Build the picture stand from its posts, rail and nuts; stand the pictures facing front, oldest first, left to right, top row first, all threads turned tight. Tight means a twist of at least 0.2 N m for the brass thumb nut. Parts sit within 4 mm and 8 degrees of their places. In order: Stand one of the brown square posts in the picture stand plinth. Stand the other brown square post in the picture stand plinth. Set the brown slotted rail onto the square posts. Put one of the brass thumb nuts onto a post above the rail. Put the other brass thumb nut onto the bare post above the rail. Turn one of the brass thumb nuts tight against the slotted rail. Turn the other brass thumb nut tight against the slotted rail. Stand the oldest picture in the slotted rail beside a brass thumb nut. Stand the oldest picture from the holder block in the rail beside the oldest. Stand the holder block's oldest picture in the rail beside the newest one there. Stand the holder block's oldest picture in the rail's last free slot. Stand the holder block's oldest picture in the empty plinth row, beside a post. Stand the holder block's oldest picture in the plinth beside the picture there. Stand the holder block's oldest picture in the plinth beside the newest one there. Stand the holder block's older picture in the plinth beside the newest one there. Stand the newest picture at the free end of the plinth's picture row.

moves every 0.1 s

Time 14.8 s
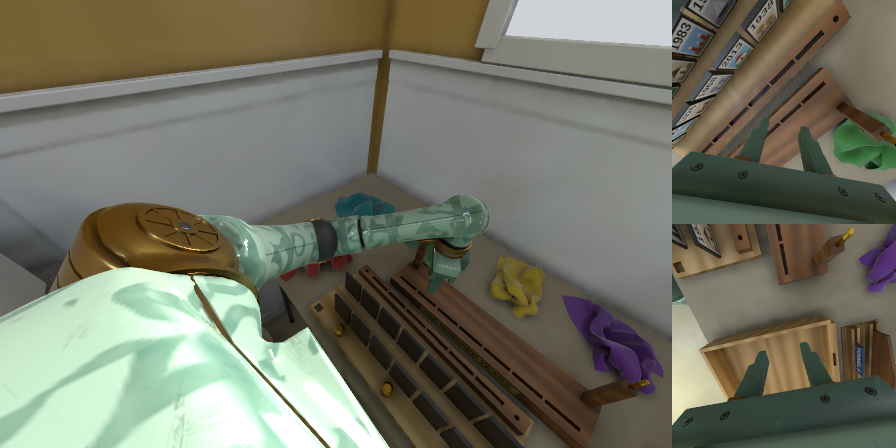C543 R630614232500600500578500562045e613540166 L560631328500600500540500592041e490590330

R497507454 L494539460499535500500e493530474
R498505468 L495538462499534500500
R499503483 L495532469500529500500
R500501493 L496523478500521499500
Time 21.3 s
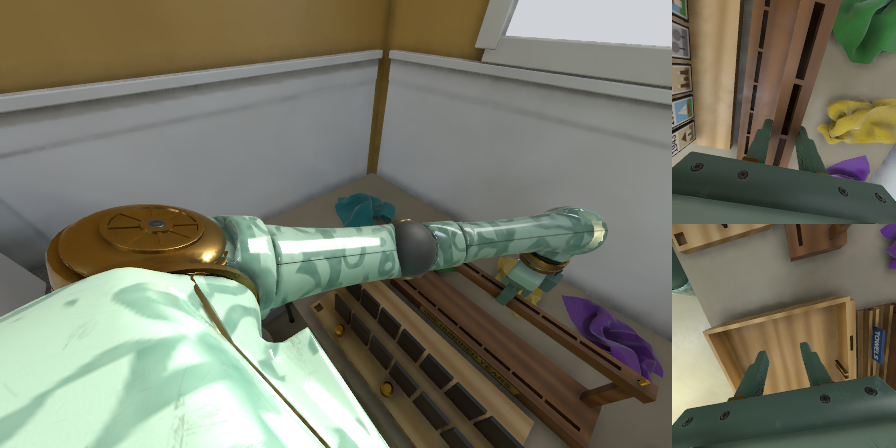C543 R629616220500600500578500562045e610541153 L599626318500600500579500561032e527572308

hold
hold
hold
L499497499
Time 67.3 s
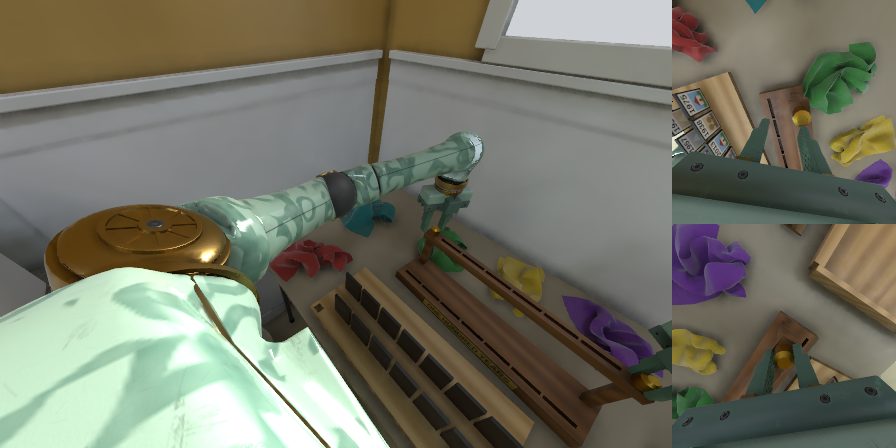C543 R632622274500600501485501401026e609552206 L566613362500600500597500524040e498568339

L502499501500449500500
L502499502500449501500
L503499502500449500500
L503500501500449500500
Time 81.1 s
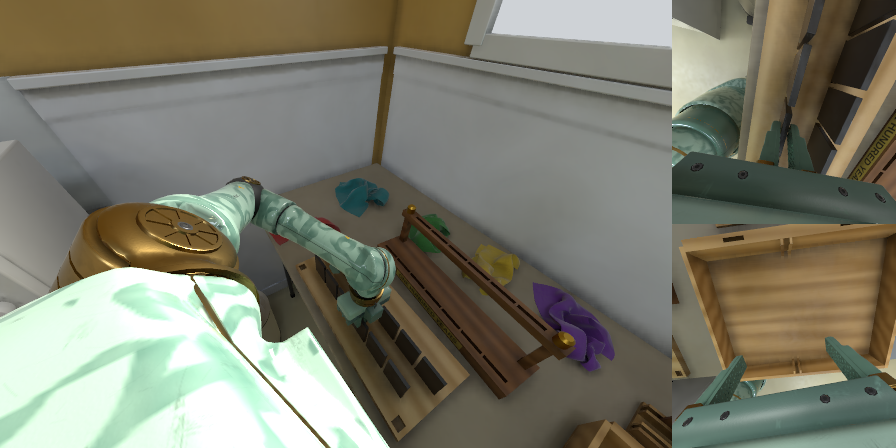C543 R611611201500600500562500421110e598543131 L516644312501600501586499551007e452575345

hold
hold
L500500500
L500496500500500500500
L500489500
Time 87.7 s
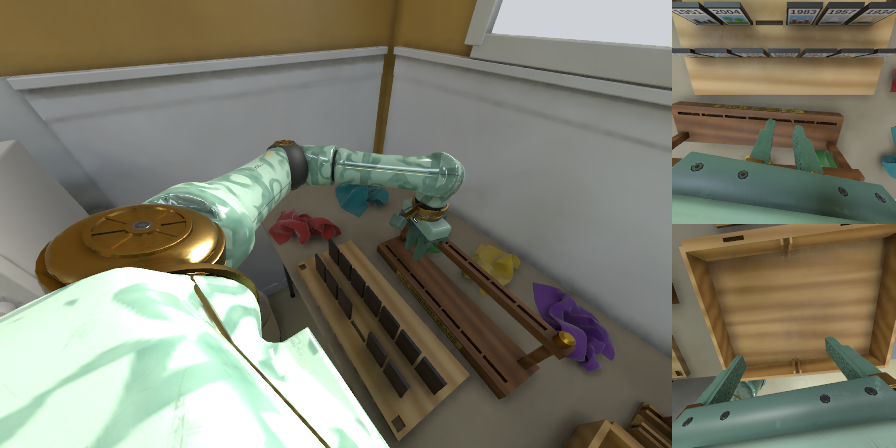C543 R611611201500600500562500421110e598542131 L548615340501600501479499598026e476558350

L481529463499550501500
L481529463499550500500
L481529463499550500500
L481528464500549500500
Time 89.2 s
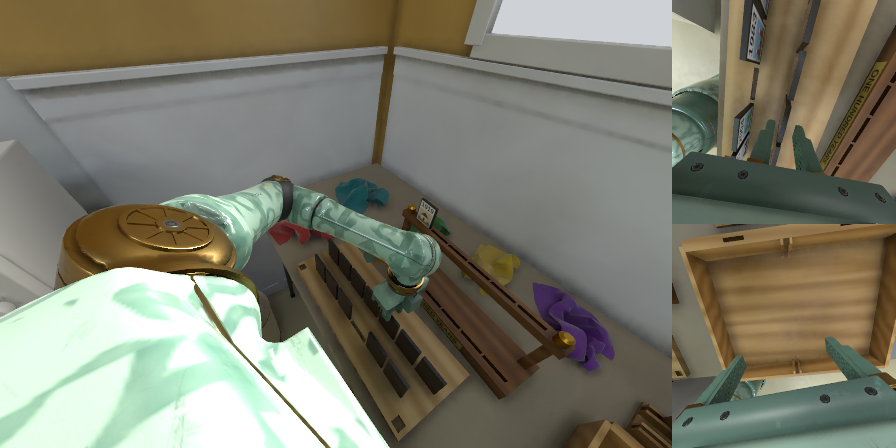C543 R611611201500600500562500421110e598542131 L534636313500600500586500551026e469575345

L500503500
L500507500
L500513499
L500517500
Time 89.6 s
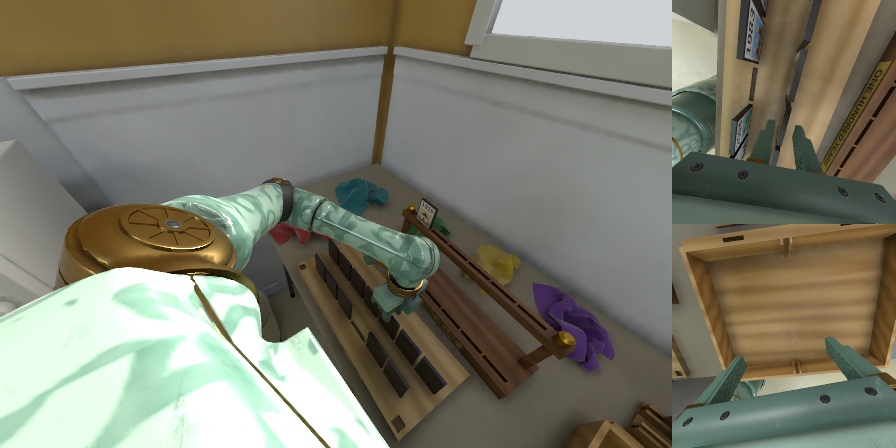C543 R611611201500600500562500421110e598542131 L534639313500600500586500551026e469576345

L500515500501500499500
L500510500501500499474
L500504500
hold
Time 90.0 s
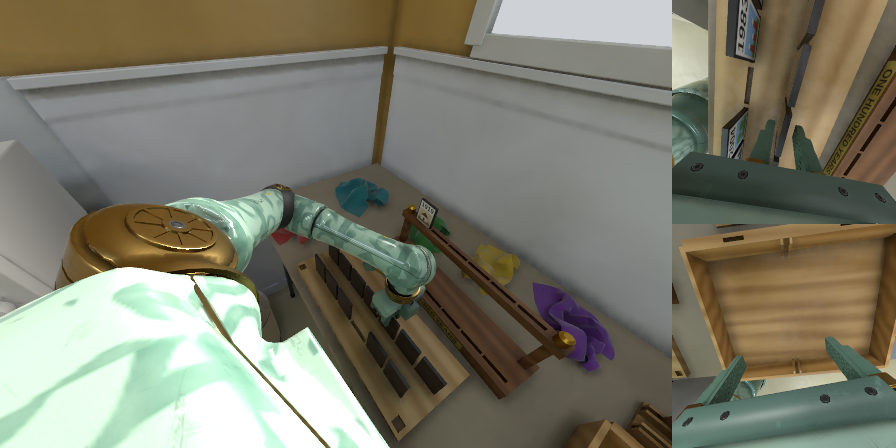C543 R611611201500600500562500421110e598542131 L534644314501600501586499551026e469579344

L499500500
hold
hold
hold
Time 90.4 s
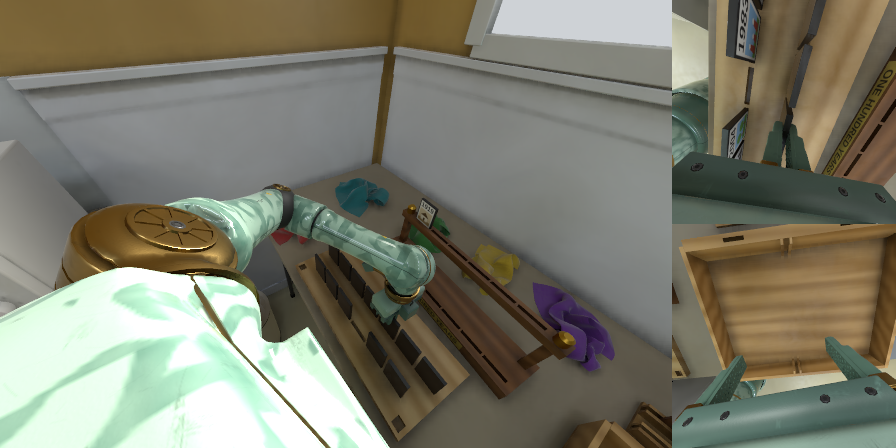C543 R611611201500600500562500421110e598542131 L534644314501600501586499551007e468579344

hold
L500499500
L500495500
L500488499
L500475500
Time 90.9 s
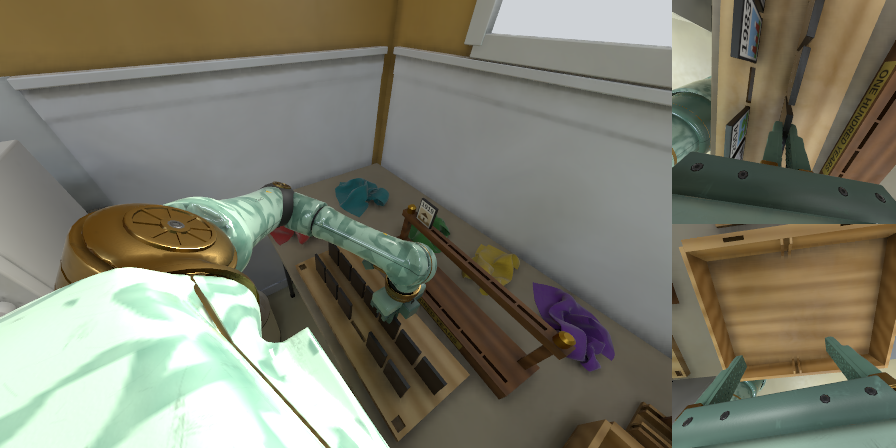C543 R611611201500600500562500421110e598542131 L534641313501600501586499551007e469578344

L500462500
L501453500500499500500
L502450502499496500500
L506456508499486501500
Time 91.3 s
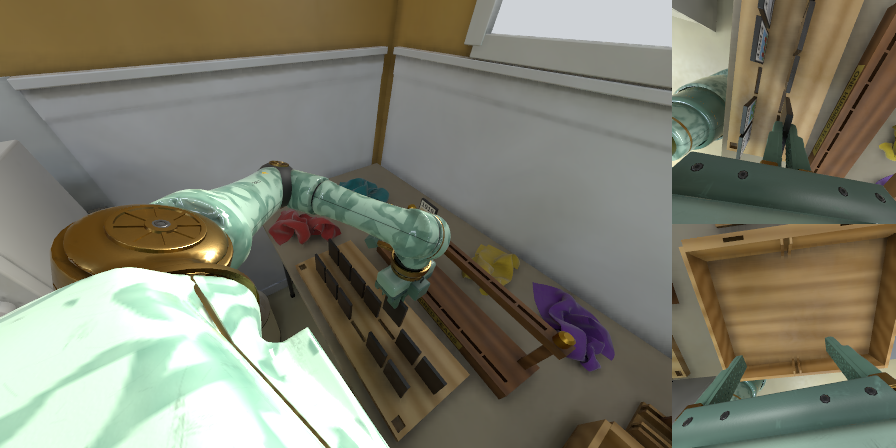C543 R611611201500600500562500421110e598542131 L535622314502600501583498555007e470568348

L511466515500473501500
L517476521500461500500
L521483525500454500500
L522486527500450500500
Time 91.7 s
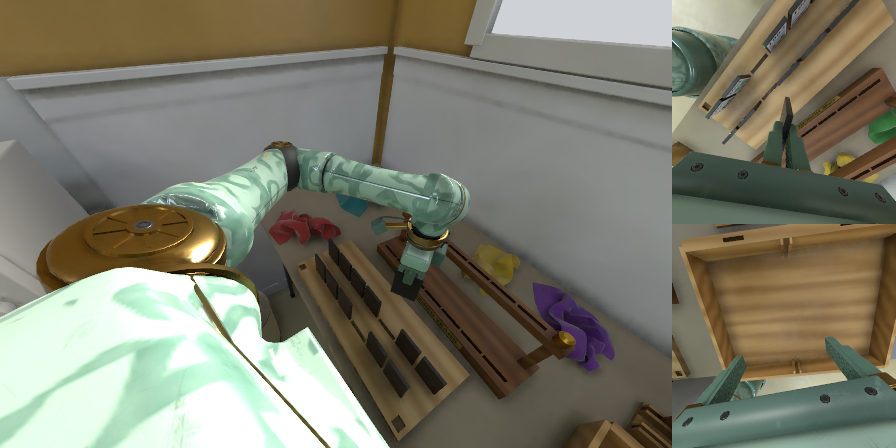C543 R611611201500600500562500421110e598542131 L542612323500600500540500592007e474559350

L522486527500449500500e511487501
L522485527500449500500e512488500
L522486527500449500500
L521486528501449500500
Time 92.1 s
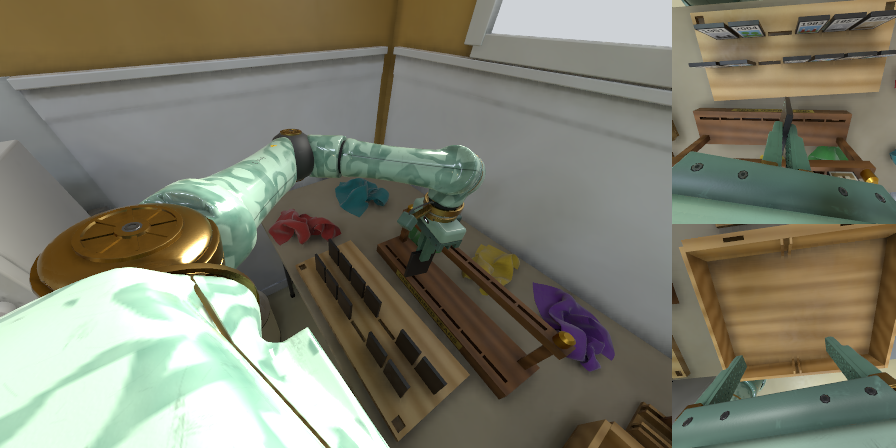C543 R611611201500600500562500421110e598542131 L551607335500600500467500594007e479553350

L521486527501449500500
L522486527501449500500
L522487527500449500500
L522490528501449500500
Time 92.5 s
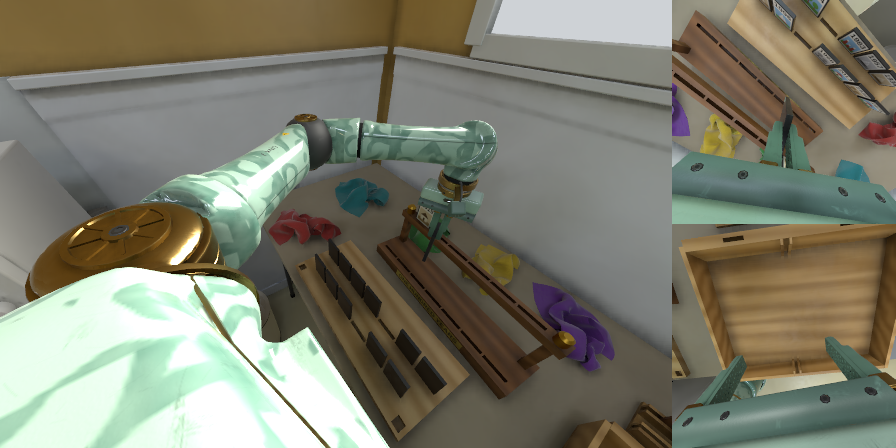C543 R611611201500600500562500421110e598542131 L561601346499600500412500547007e487547349

L521494527501449500500
L521500527501450500500
L520504526501452500500
L517505522501460500500
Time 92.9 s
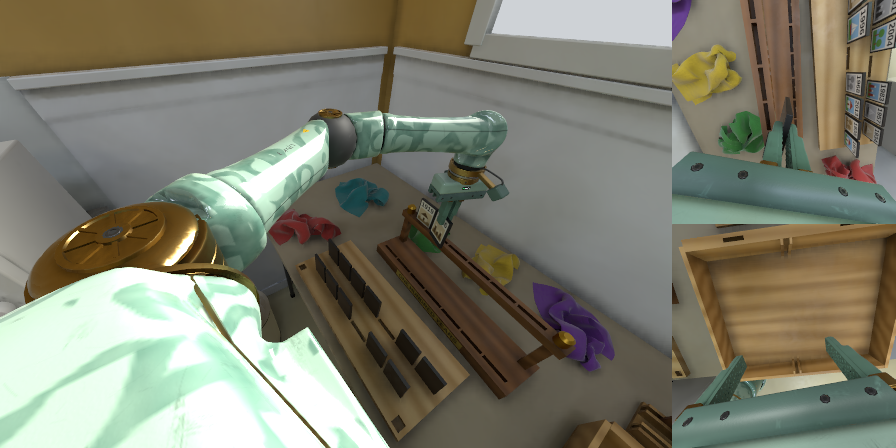C543 R611611201500600500562500421110e598542131 L568601356499600499401499486007e497543345

L513504516501469499500
L508502509501481499500
L503501504501491500500
hold
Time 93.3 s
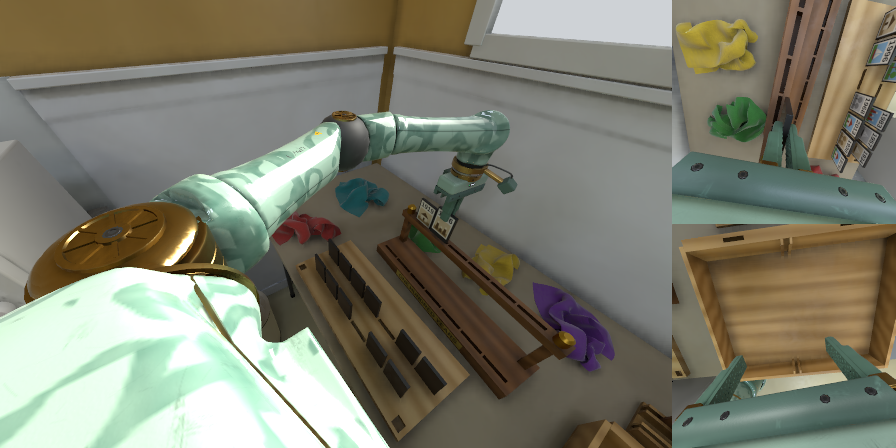C543 R611611201500600500562500421110e598542131 L572602361500600500410500456007e502543342

L500500500
hold
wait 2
L504500504
L508502508500501499500
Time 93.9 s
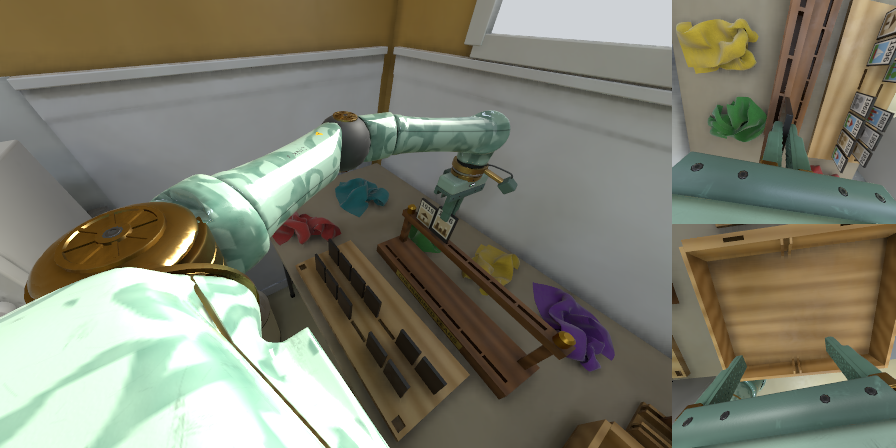C543 R611611201500600500562500421110e598542131 L573602362500600500411500455007e503544341

L506505506
L502507502
L499509500
L499511499
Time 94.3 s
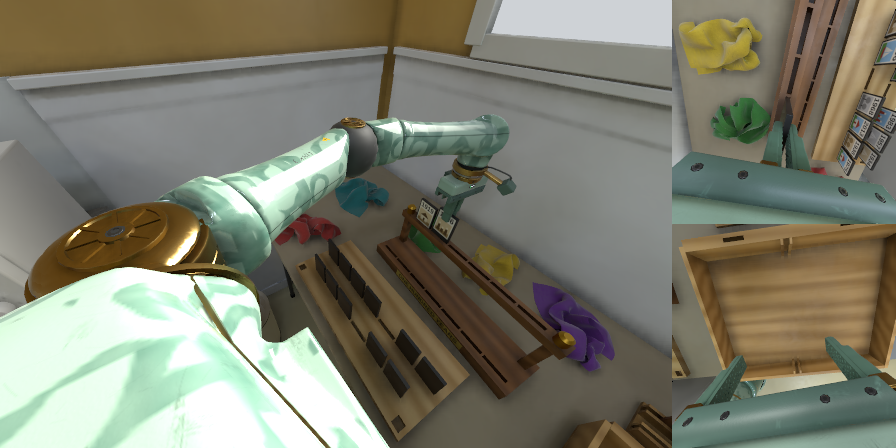C543 R611611201500600500562500421110e598542131 L575605363500600500410501456007e506546340

L499510500
L500508500
hold
hold
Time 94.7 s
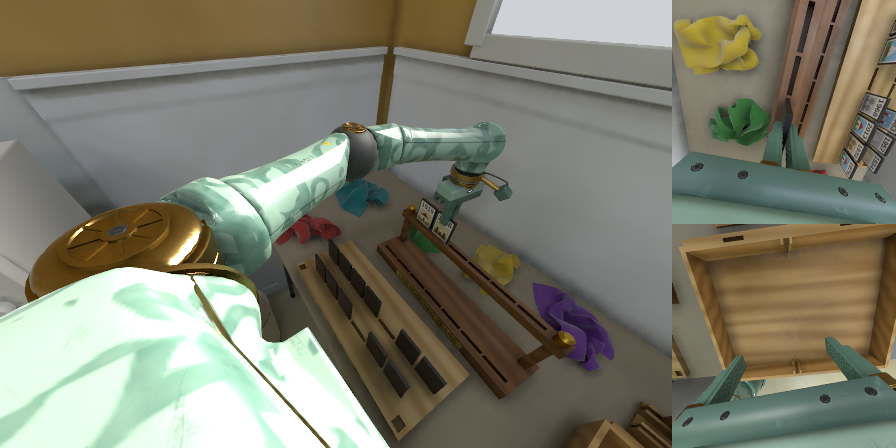C543 R611611201500600500562500421110e598543131 L575608363501600501410501456007e506547340

hold
L500503500500500500519
hold
hold
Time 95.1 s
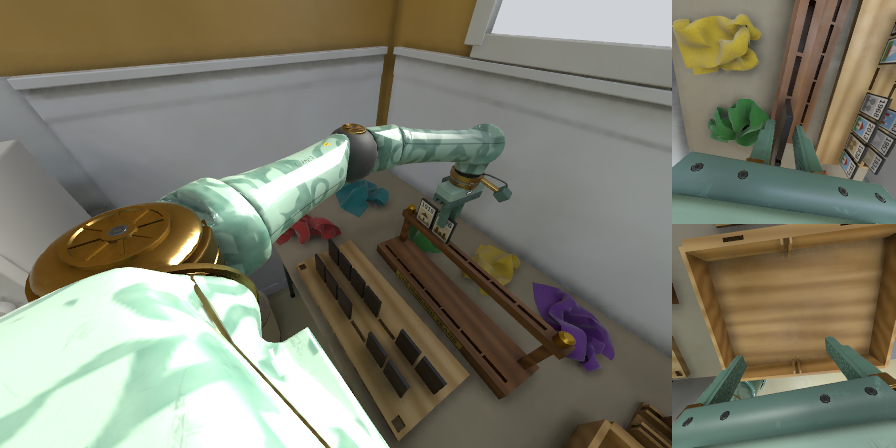C543 R611611201500600500562500421110e598543131 L575609363501600501410501456026e506547340

hold
L499497499
L499492500
L499484500
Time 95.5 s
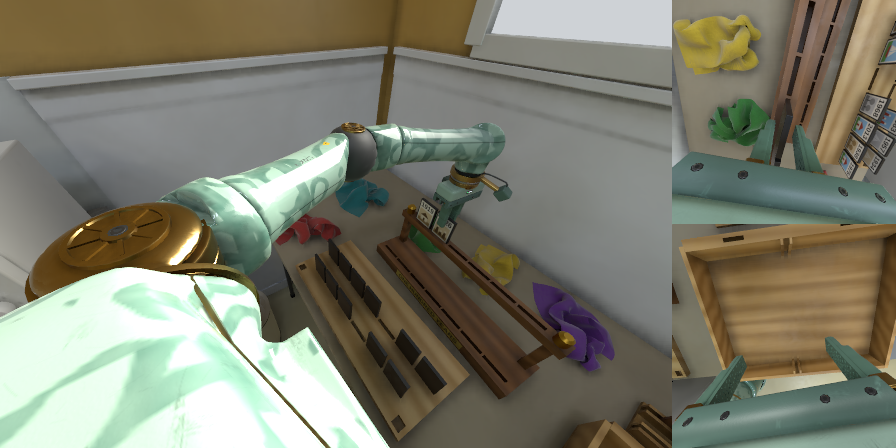C543 R611611201500600500562500421110e598542131 L575608363501600501410501456026e505547340

L496474499500503500500
L491469498500509500500
L479481498500522500500
L466498497499534500500
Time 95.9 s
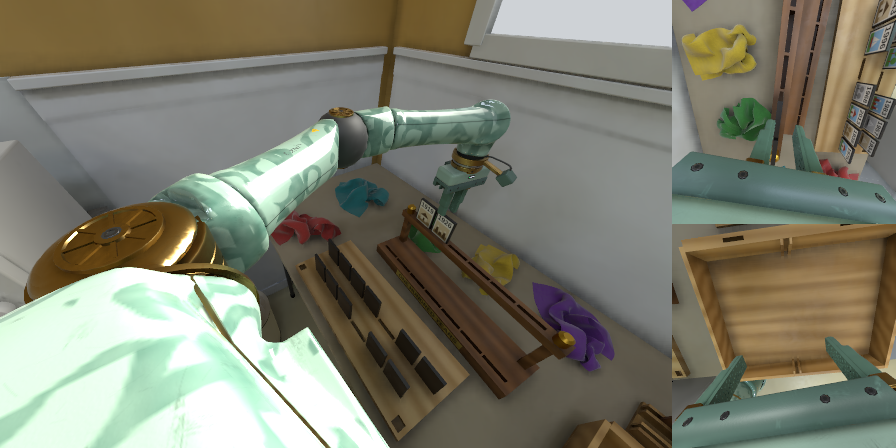C543 R611611201500600500562500421110e598542131 L572598363501600501406501465026e500542344

L455514497499544501500
L451521496500549501500
L449525495500552500500
L449525494499552500500
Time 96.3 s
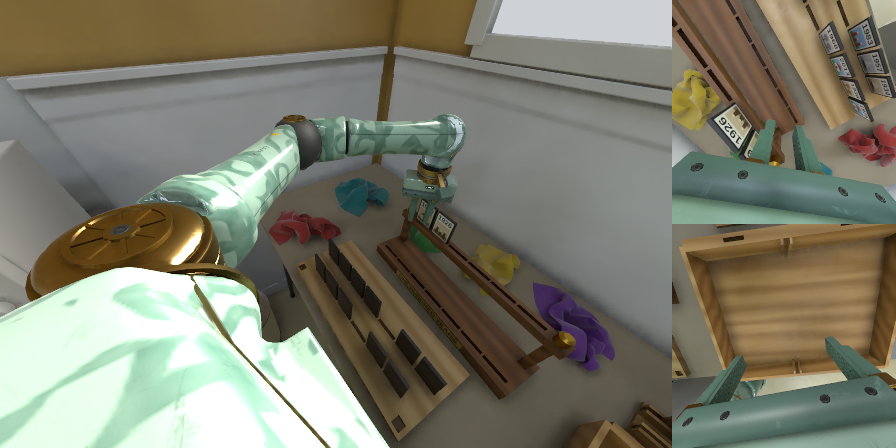C543 R611611201500600500562500421110e598542131 L552605361501600501407500536026e479548351

L448526495499552501500
L449526495500552501500
L449526495500552500500
L449525495499551500500
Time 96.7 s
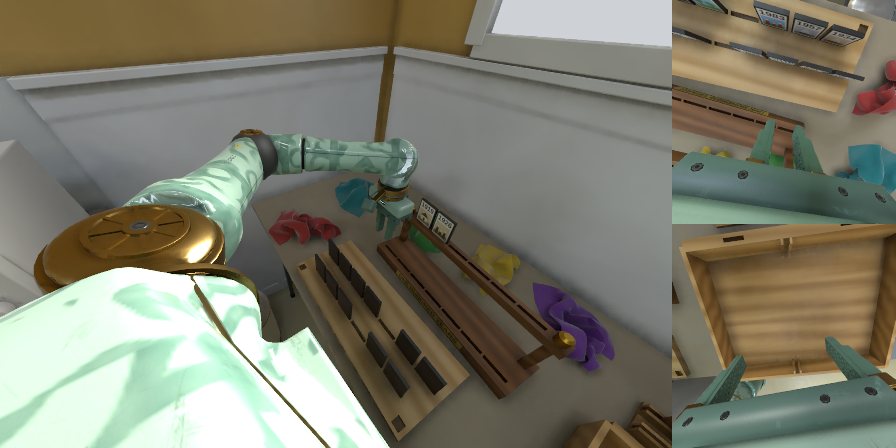C543 R611611201500600500562500421110e598542131 L530616359501600501457499590026e458555352

L449524495499551501500
L449524495500552501500
L450524495500552500500
L450524495499551500500
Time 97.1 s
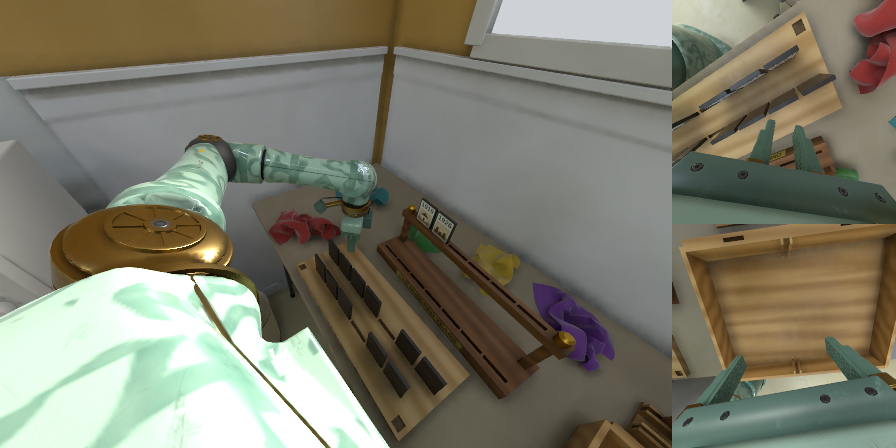C543 R611611201500600500562500421110e598542131 L509627358500600501530499596026e439555348

L452523495499549500500
L456521496500546500500
L467516497500535500500
L479510498500522500500
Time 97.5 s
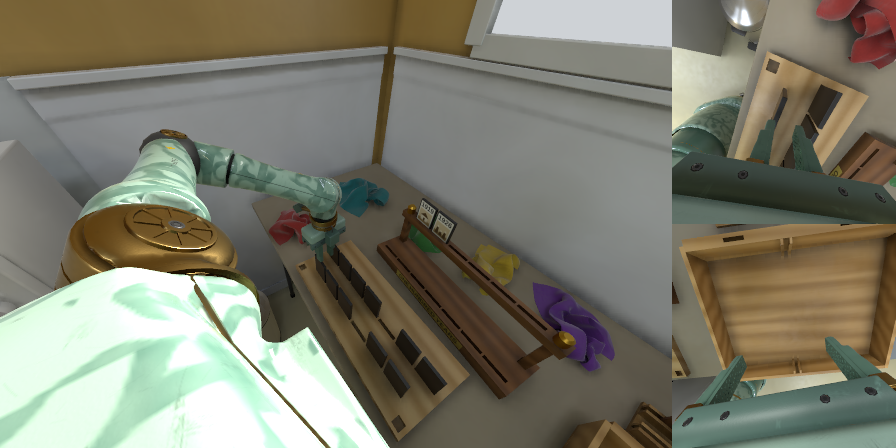C543 R611611201500600500562500421110e598542131 L492635356500600500580500560026e426551343

L490505498500511500500
L497501499
hold
hold
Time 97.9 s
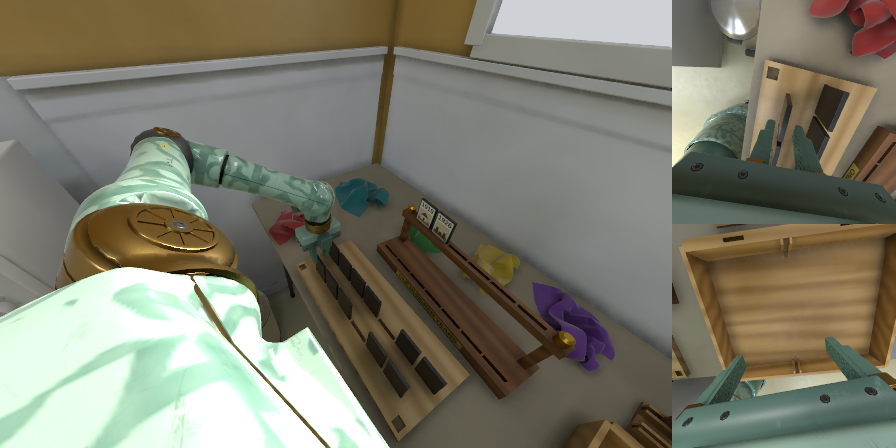C543 R611611201500600500562500421110e598542131 L489637356500600500586500551026e425550343

hold
hold
L500500501
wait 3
L500503500
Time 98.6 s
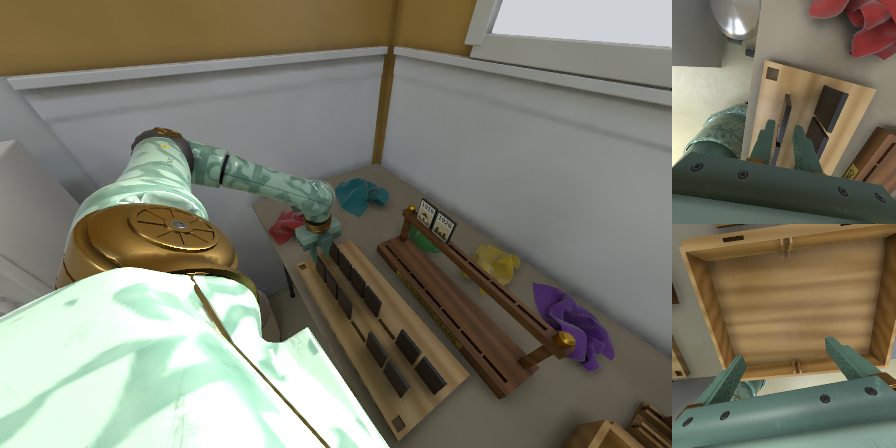C543 R611611201500600500562500421110e598542131 L489637356500600500586500552026e425550343

L500507500
L500513500
L500516501
L500514501501501500500
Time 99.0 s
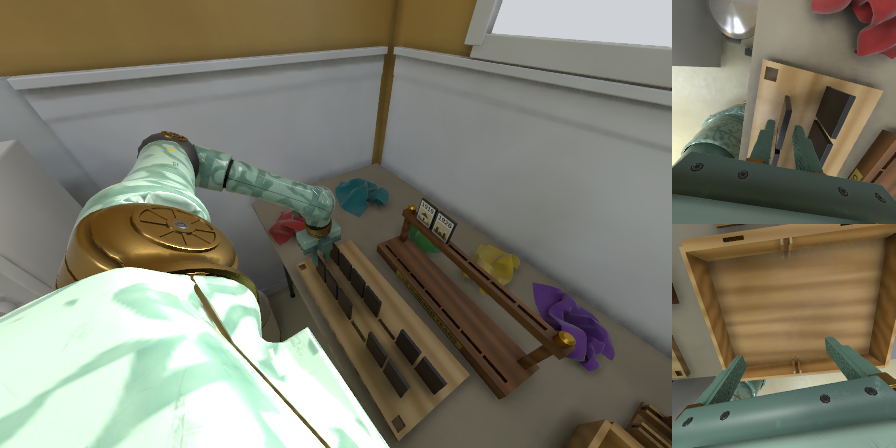C543 R611611201500600500562500421110e598542131 L489642356500600500586500552026e426552343

L500510501501501500474
hold
L499501500
hold
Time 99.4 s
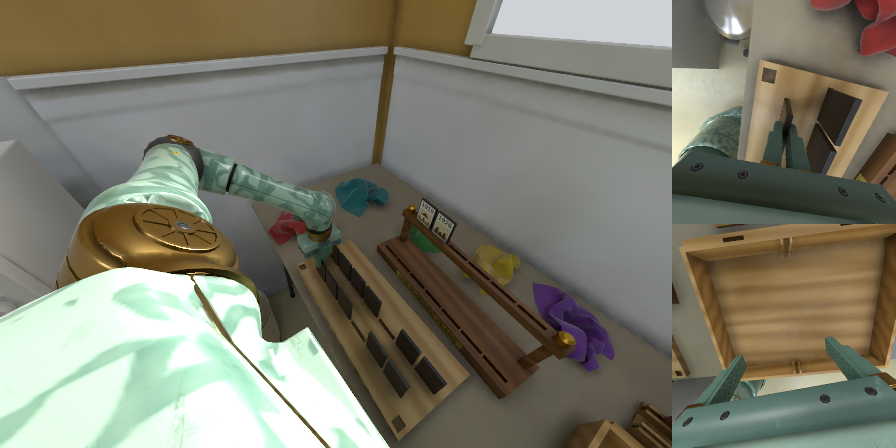C543 R611611201500600500562500421110e598542131 L489644357500600501586499551007e427553343

L500499500
L500495500
L500489500
L500477500
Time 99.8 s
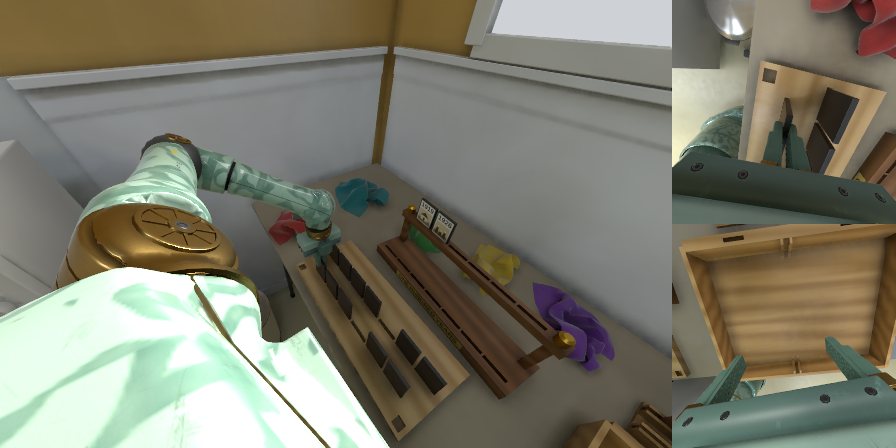C543 R611611201500600500562500421110e598542131 L489643356500600501586500551007e427552343

L501466500500499500500
L505458499500495500500
L512457498499489500500
L525464497499477500500
